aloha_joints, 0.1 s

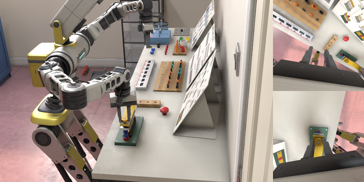R joints 99 55 -102 128 -89 83 144, 342 -189 123, 0 0 -100, -95 -31 0, 27. L joints 120 65 -94 111 -70 107 -111, 369 291 290, 0 0 -100, 35 -94 0, 39. Torso joints 385. Base. Camera 709 -1606 986, -19 87 -45, 98 19 -5
[2.092, 1.142, -1.639, 1.946, -1.213, 1.861, -1.933, 0.36, 1.735, 0.959, -1.782, 2.235, -1.549, 1.454, 2.517, 0.24, 0.385, 0.000, 0.000, 0.000]

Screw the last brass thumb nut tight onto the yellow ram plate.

[2.092, 1.143, -1.638, 1.947, -1.212, 1.862, -1.933, 0.36, 1.729, 0.965, -1.776, 2.237, -1.544, 1.453, 2.635, 0.33, 0.385, 0.000, 0.000, 0.000]
